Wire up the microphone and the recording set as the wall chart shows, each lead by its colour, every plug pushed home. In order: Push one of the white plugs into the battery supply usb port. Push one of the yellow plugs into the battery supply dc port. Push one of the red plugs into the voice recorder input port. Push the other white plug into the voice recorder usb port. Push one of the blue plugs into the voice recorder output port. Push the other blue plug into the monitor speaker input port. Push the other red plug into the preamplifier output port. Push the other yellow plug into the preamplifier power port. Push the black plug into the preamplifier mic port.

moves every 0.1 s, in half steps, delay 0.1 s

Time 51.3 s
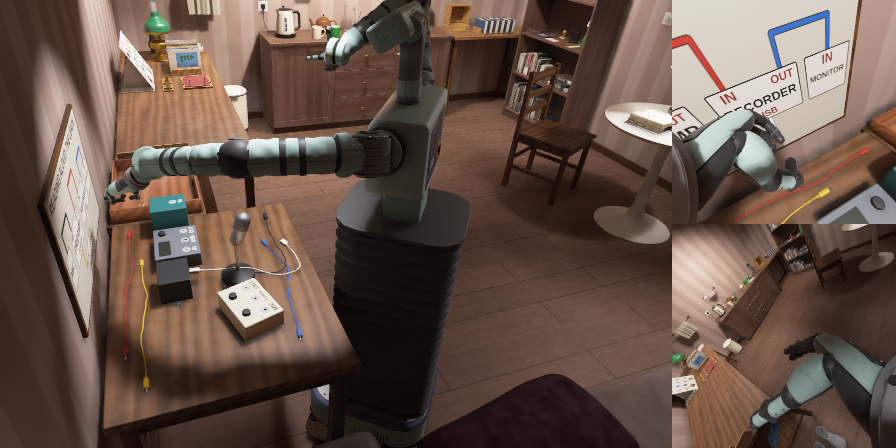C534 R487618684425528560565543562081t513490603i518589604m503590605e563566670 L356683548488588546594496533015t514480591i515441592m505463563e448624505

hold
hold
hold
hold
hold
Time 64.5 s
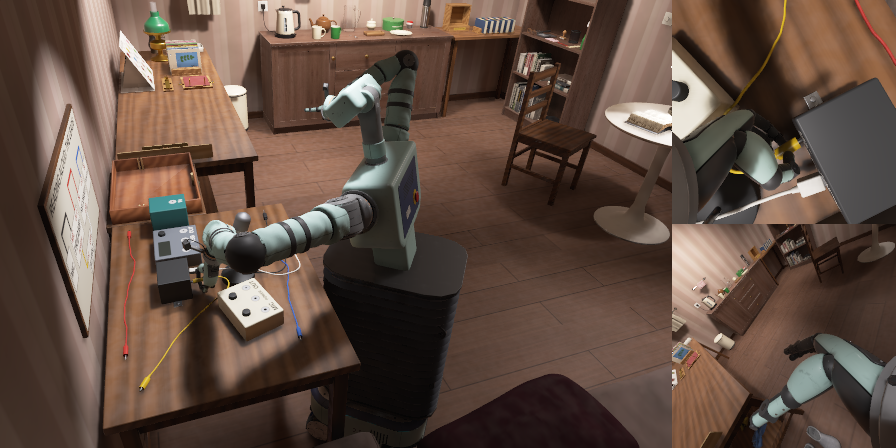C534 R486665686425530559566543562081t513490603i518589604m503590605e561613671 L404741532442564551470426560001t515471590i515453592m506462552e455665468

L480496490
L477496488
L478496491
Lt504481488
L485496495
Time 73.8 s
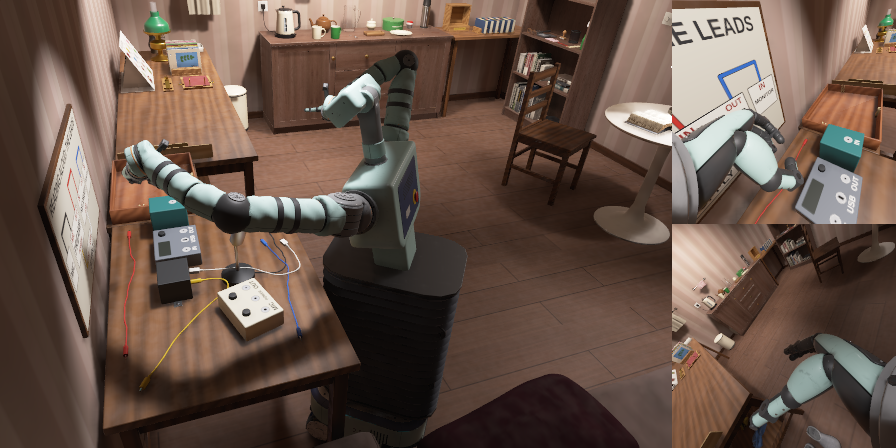C534 R485665686425530559566543562081t513490603i518589604m503590605e562613671 L370672555518583553596497473014t514479590i514442592m505464562e446650485

hold
hold
hold
B501498501
B504493505
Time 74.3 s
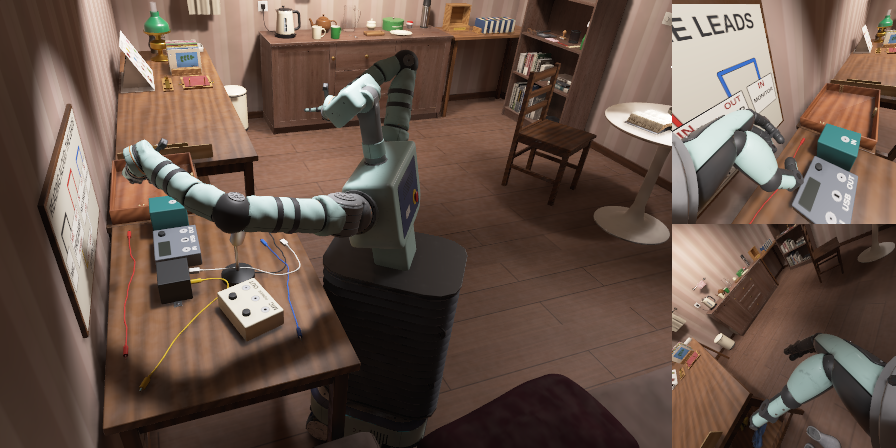C534 R485665686425530559566543562081t513490603i518589604m503590605e562613671 L370672555519582554596495473014t514479590i514442592m505464562e446650485

B507485509
B509478512
B512472516
B515466520
B518460524
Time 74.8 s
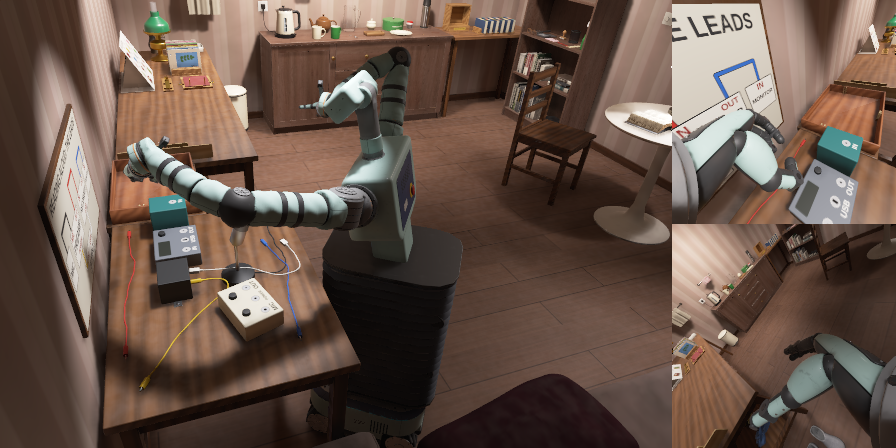C534 R479665695422530556563543565081t513490603i518589604m503590605e556613682 L370672559517582555597495477014t514479590i514442592m505464562e448650492

B520454527
B522450529
B524446531
B526443534
B528440536
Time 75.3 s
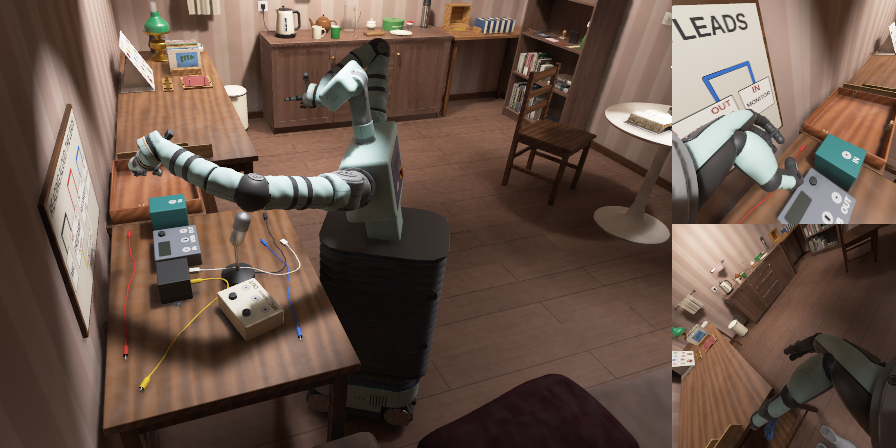C534 R462665716417530547555543572081t513490603i518589604m503590605e541613710 L369672568511582557599495488014t514479590i514442592m505464562e453650510

L502498501 B528438536
B529437537
B529437537
B529437537
B528438536
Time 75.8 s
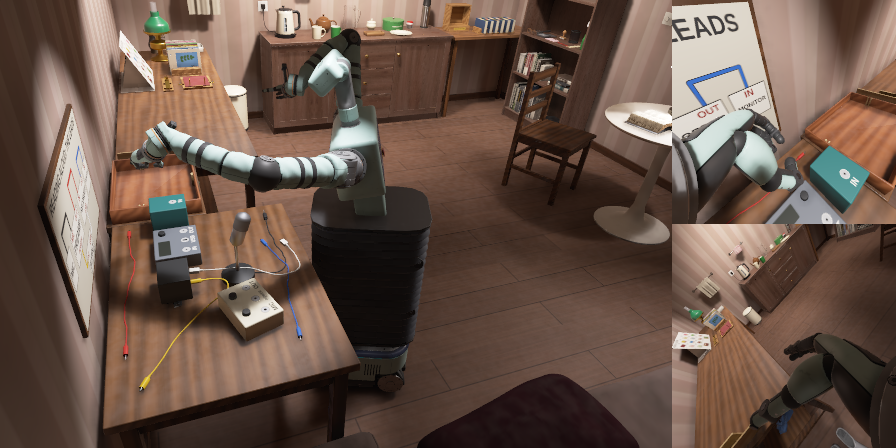C534 R436665740411530534545543579081t513490603i518589604m503590605e516613745 L365672580502582557600495503014t514479590i514442592m505464562e458650534

B527440535
B526443534
B525447532
B523451529
B520455526
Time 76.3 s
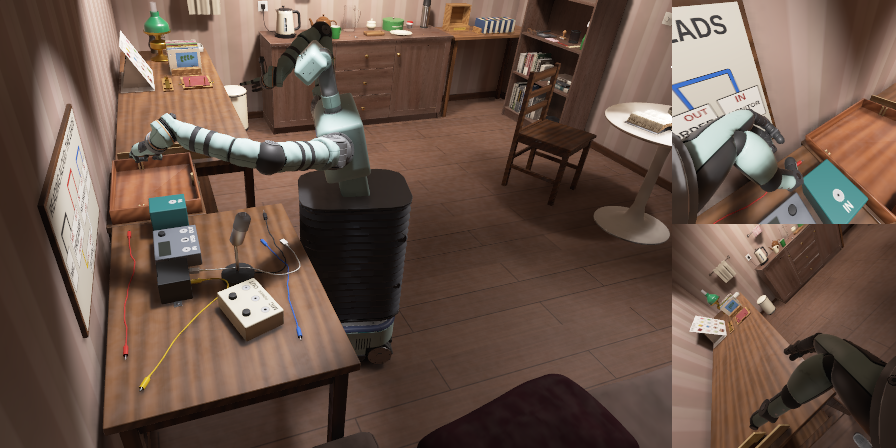C534 R409665758407530522534543584081t513490603i518589604m503590605e487613774 L360672591495582557599495516014t514479590i514442592m505464562e458650557

B517460523
B515466520
B512472517
B509478513
B507485508
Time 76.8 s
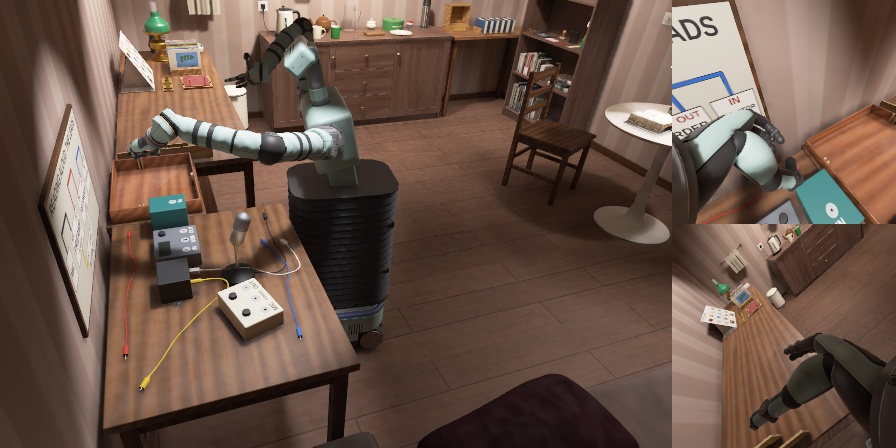C534 R393666768406530515527543586081t513490603i518589604m503590605e468613790 L357672597490582556597495524014t514479590i514442592m505464562e457650572

B504493504
hold
hold
hold
hold
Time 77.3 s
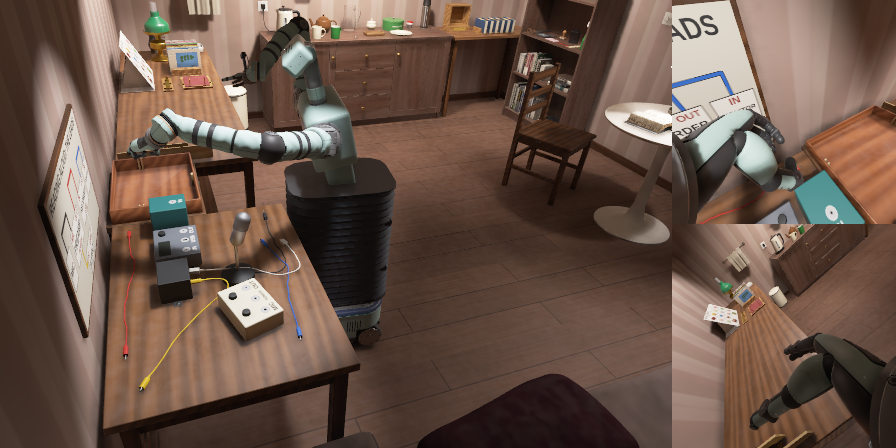C534 R390665768406530514526543587081t513490603i518589604m503590605e464613793 L357672597490582557597495525014t514479590i514442592m505464562e457650575

hold
hold
hold
hold
R502498501 L504498502
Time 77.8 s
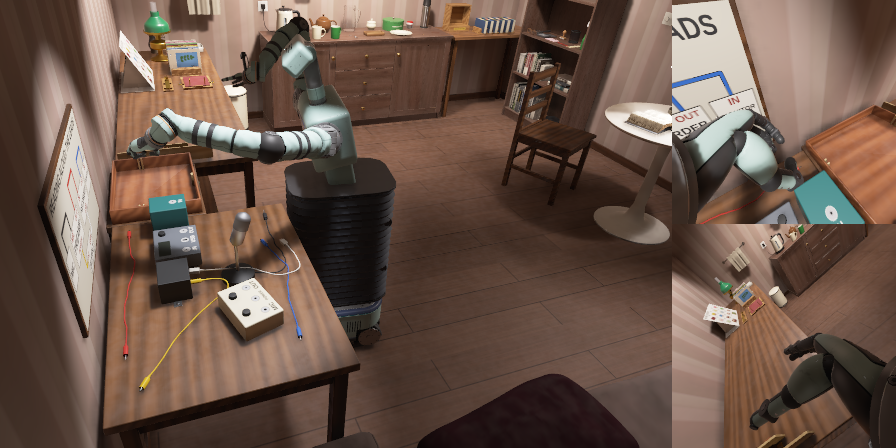C534 R390665768406530514526543587081t513490603i518589604m503590605e464613793 L356672597490582557597495525014t514479590i514442592m505464562e456650575

R500510500e470530521 L499512502e488530496
R498530499501500498500e420598565 L497532501501500498500e482564491
R496546500e389654583 L495548502e479584487
R494552504500502500500e396662564 L495554502e483588485
R491552504500502500500e423634533 L500548500e487582485
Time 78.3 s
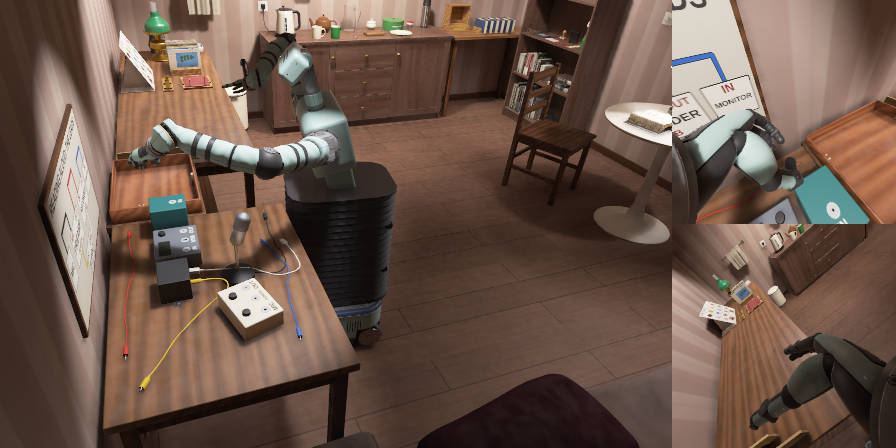C534 R390674767406532514527542587081t513490603i518589604m503590605e449632805 L355681597491582557597494525014t514479590i514442592m505464562e454662573

R487558500502500496500e448592510 L507538499e487574487
R486558497502500496500e464562496 L511528501e487564491
R488552496500502496500e472550493 L508520502e486558493
R492534498e480544495 L507506504e482550496
R497510501501500498500 L505494503499500502500e485530499
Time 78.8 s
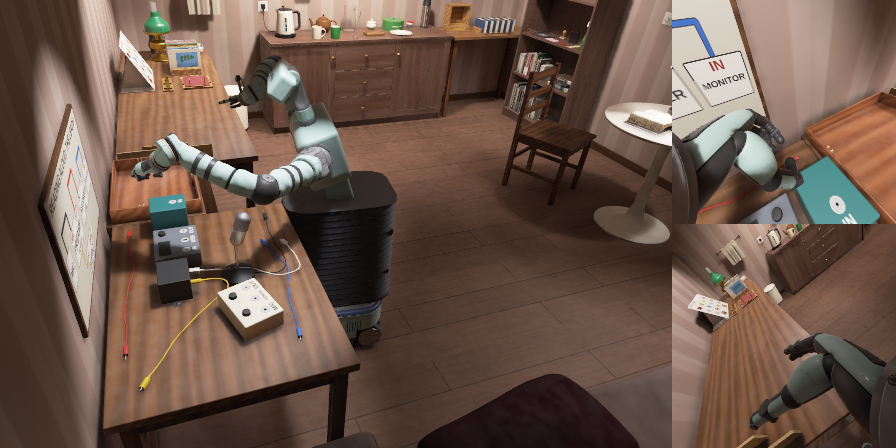C534 R385690767408536515530540587081t513490603i518589604m503590605e435657808 L356691597490582557597495525014t514479590i514442592m505464562e452681569

hold
hold
hold
hold
Le499494502
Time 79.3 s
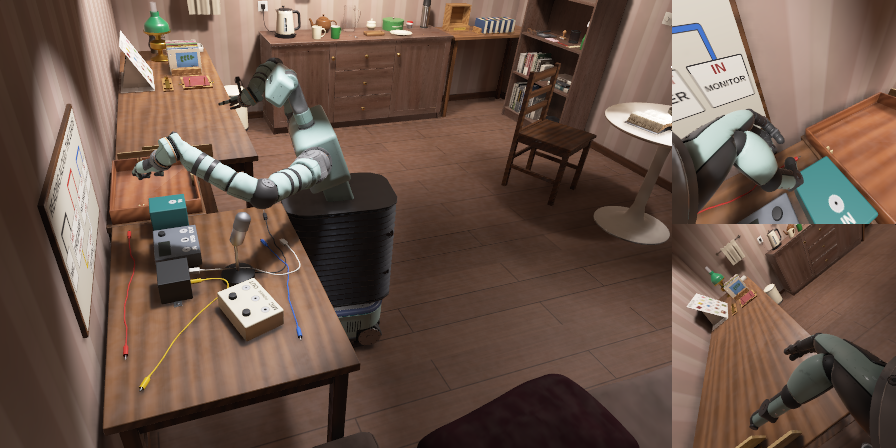C534 R385691767408536515529540587081t513490603i518589604m503590605e434660808 L357690597489582556597496525014t514479590i514442592m505464562e451684568

Le506478501
Le508466502
Le508462502
L504496500500500500500e509464509
Le505468507
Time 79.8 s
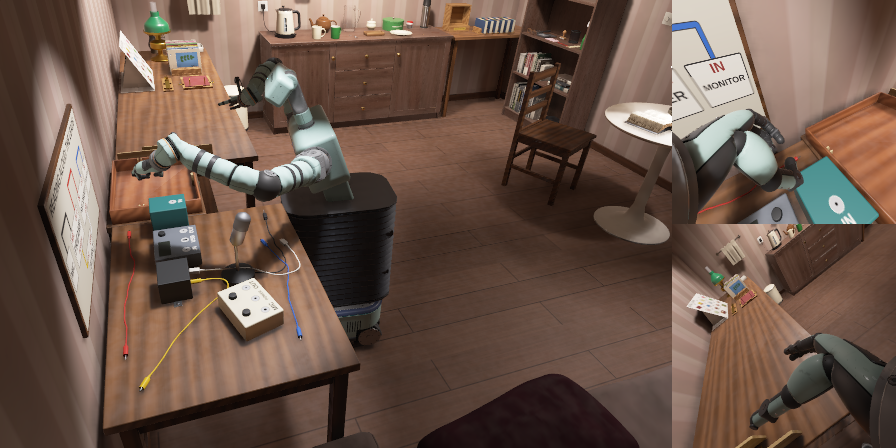C534 R385691767408536515530540587081t513490603i518589604m503590605e434660808 L357690597490582556597495525014t514479590i514442592m505464562e454675569

Le503470508
Le504464511
L502496501e502472510
Le496484507
hold
